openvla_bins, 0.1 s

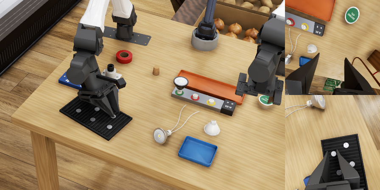R -86 51 1469, 27 86 42, -57 50 -65, 25. L 338 5 1416, -9 78 62, 95 25 -17, 75. Camera 1054, 6 -74 -67

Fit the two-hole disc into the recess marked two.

128 128 128 128 128 128 85 128 128 128 128 128 128 255
